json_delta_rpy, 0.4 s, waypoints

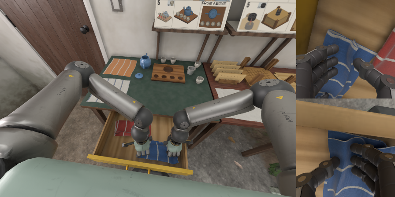R 314 -105 675, -2 0 -100, -98 -21 2, 17, tips 0 -19 144, 23 17 146, 0 16 147, -23 16 146. L 293 64 712, 0 0 -100, 95 30 1, 25, tips 0 22 145, 23 -20 147, 0 -21 147, -23 -20 147. Base. Camera 130 10 1375, 62 8 -78, 13 -99 0

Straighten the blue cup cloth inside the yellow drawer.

{"right": {"position": {"x": 0.0, "y": -0.5, "z": -1.3}, "rotation": {"roll": 0.0, "pitch": 0.1, "yaw": -1.0}, "grip": 0.14, "thumb": {"thumb_x": 0.0, "thumb_y": -1.4, "thumb_z": 0.9}, "index": {"index_x": 0.0, "index_y": 0.3, "index_z": 0.1}, "middle": {"middle_x": 0.0, "middle_y": 0.0, "middle_z": 0.1}, "ring": {"ring_x": 0.0, "ring_y": -0.1, "ring_z": 0.0}}, "left": {"position": {"x": 5.2, "y": 25.8, "z": 18.3}, "rotation": {"roll": 0.0, "pitch": 0.1, "yaw": 10.7}, "grip": 0.32, "thumb": {"thumb_x": 0.0, "thumb_y": 8.0, "thumb_z": 0.0}, "index": {"index_x": 0.0, "index_y": -8.0, "index_z": 0.0}, "middle": {"middle_x": 0.0, "middle_y": -7.0, "middle_z": 0.0}, "ring": {"ring_x": 0.0, "ring_y": -8.0, "ring_z": 0.0}}, "base": {"forward": 0.0, "left": -0.3, "turn_left": 0.0}}
